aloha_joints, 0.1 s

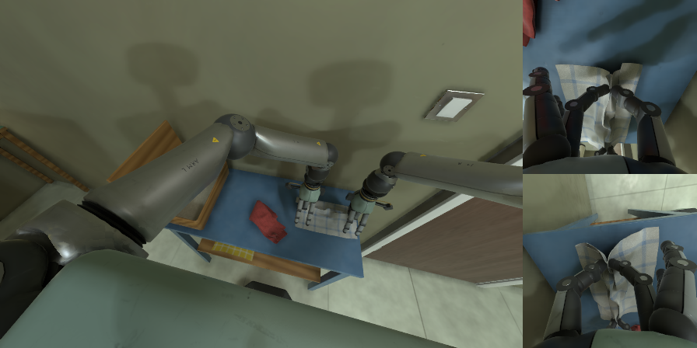R joints 91 40 -122 92 -58 0 -37, 530 -274 48, 0 0 -100, -100 4 0, 0, tips 0 -13 145, 23 78 145, 0 4 147, -23 81 144. L joints 84 -10 -117 61 -64 8 -18, 532 -82 47, -1 -1 -100, 100 -3 -1, 0, tips 0 10 145, 23 -90 140, 0 -7 147, -23 -86 142. Torso joints 787. Base. Camera 130 15 727, 60 14 -79, 23 -97 0
[1.473, -0.171, -2.041, 1.066, -1.118, 0.132, -0.316, 0.00, 0.000, 0.010, 0.145, 0.023, -0.090, 0.140, 0.000, -0.007, 0.147, -0.023, -0.086, 0.142, 1.587, 0.703, -2.137, 1.602, -1.010, -0.007, -0.638, 0.00, 0.000, -0.013, 0.145, 0.023, 0.078, 0.145, 0.000, 0.004, 0.147, -0.023, 0.081, 0.144, 0.787, 0.000, 0.000, 0.000]

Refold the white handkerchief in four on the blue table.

[1.489, -0.166, -2.029, 1.081, -1.133, 0.137, -0.309, 0.00, 0.000, -0.014, 0.131, 0.023, -0.087, 0.141, 0.000, 0.030, 0.122, -0.023, -0.088, 0.139, 1.601, 0.711, -2.132, 1.617, -1.027, 0.000, -0.632, 0.00, 0.000, 0.012, 0.131, 0.023, 0.078, 0.145, 0.000, -0.031, 0.121, -0.023, 0.078, 0.145, 0.787, 0.000, 0.000, 0.000]
